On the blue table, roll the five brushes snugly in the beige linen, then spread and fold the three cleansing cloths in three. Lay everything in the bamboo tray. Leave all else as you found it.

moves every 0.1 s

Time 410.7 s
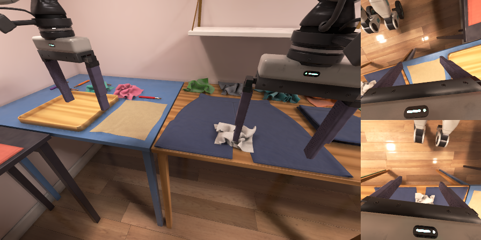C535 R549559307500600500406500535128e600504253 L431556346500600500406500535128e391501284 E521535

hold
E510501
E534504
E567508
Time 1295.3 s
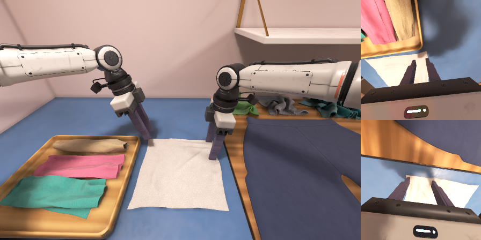C536 R528603343491600500499500400074e581522286 L473591350529596499502500600033e403521295 E508536

R500501501500500500503
hold
hold
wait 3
R500499501
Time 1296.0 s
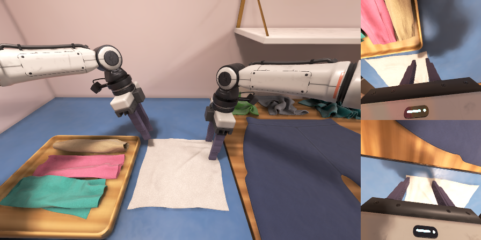C536 R528603343491600500499500400077e581522286 L473591350529596499502500600033e403521295 E508536

R500496501500500501497
R500491501500500503500
R501487502500500504494e507495496
R501485505501500506500e507495497
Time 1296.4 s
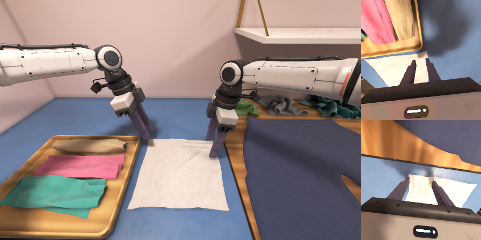C536 R528599344487599500499500400071e583521286 L473591350529596499502500600033e403521295 E508536

R500484508501500508494
R499484510500500509500
R499486510499500510494
R499489508500500508500
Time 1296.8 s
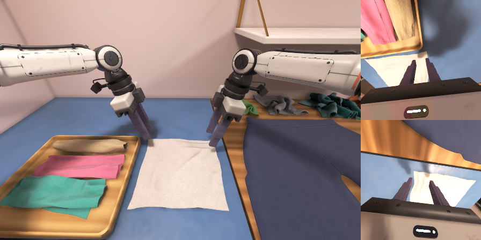C536 R528592348474597500499500400059e586522285 L473591350529596499502500600033e403521295 E508536

R500492506501500506494
hold
R500499501500500501494
R499500500
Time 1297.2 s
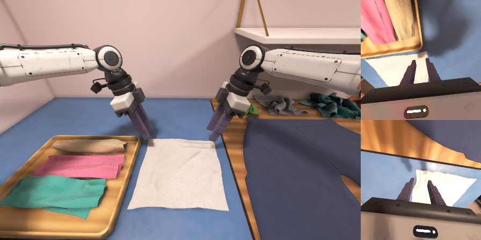C536 R528590349469595501499500400047e587523284 L473591350529596499502500600033e403521295 E508536

R499500500500500500494
hold
R500500500500500500494
hold
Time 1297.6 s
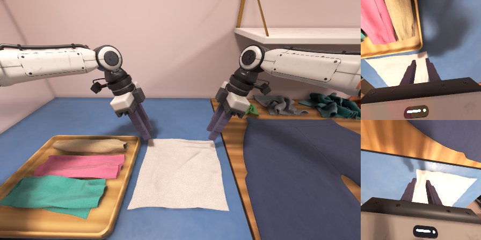C536 R527590349469595501499500400035e587523285 L473591350529596499502500600033e403521295 E508536

hold
R500503500 L501503500
R500506499 L502506500500500499500
R500510499 L502509500
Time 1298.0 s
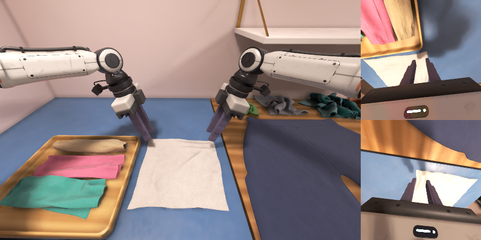C536 R527592349469595501499500400035e588524285 L473593350530596499502500600033e403522295 E508536

R500513499500500500497 L502512501500500499500
R500515499 L503514501e502503502
R500515499 L503513501
R500512499 L503510500500500499500
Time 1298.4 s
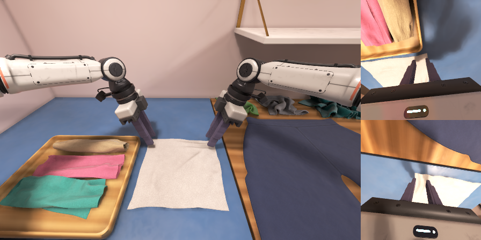C536 R527598348469595500499500400031e588527285 L474598350530595499502500600033e403524296 E508536

R501510499e500501501 L502510500
R500508500 L501508500
R500506500 L500506500
R500505500 L500505500
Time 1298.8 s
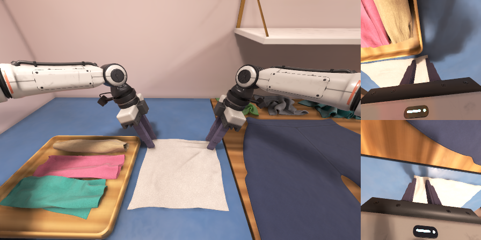C536 R527602348469595500499500400032e588528285 L475602350531595499501500600033e403525296 E508536

R500503500
L500501500500500500497
hold
hold
L500501500500500500496
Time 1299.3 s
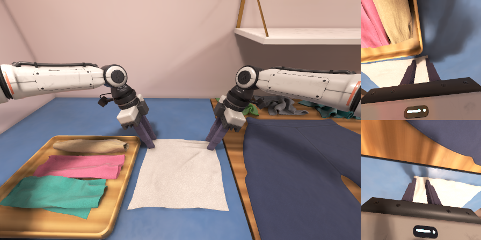C536 R527602348469595501499500400032e589528285 L475602350531595499501500600030e403526297 E508536

hold
L500501500500500500503
hold
hold
R500501500500500500494 L500501500500500500494
